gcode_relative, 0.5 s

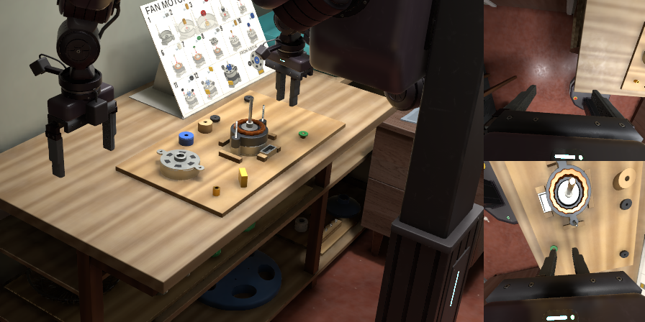R 402 -306 117, -1 -5 -100, 99 -16 0, 30. L 401 369 251, 0 0 -100, 0 -100 0, 110. Base. Camera -479 1218 953, 47 -72 -50, -82 -57 6

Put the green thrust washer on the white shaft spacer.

T1 G91 G1 X-38.5 Y-27.5 Z-52.5 A2.7 B0.0 C-6.1 S30.1
T2 G91 G1 X-0.4 Y-0.1 Z0.2
